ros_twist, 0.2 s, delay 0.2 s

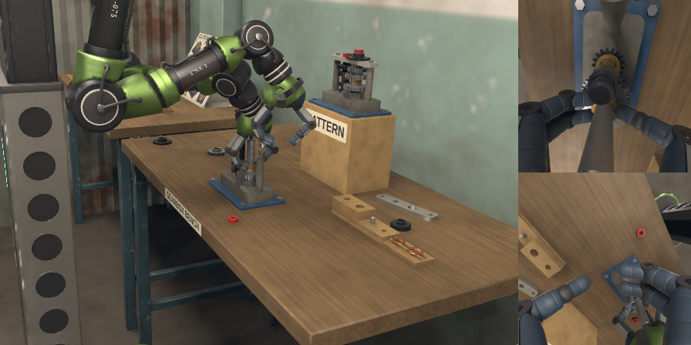R 372 -259 177, 0 0 -100, -89 46 0, 32, tips 0 -25 130, 12 24 130, -12 24 130. L 372 -103 74, -8 0 -100, 100 1 -8, 21, tips 0 20 129, 12 -17 130, -12 -18 131. Base. Camera -224 -1330 529, 43 84 -32, 90 -44 3

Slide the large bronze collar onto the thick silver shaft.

right_twist: {linear: {x: 0.000, y: 0.000, z: 0.000}, angular: {x: 0.00, y: 0.00, z: 0.00}}
right_gripper: {position: 0.033}
right_thumb: {thumb_x: 0.000, thumb_y: 0.000, thumb_z: 0.000}
right_index: {index_x: 0.000, index_y: 0.000, index_z: 0.000}
right_middle: {middle_x: 0.000, middle_y: 0.000, middle_z: 0.000}
left_twist: {linear: {x: 0.000, y: 0.001, z: 0.113}, angular: {x: 0.00, y: 0.00, z: 0.00}}
left_gripper: {position: 0.028}
left_thumb: {thumb_x: 0.000, thumb_y: 0.015, thumb_z: 0.001}
left_index: {index_x: 0.000, index_y: -0.014, index_z: 0.001}
left_middle: {middle_x: 0.000, middle_y: -0.015, middle_z: 0.001}
cmd_vel: {linear: {x: 0.000, y: 0.000}, angular: {z: 0.00}}
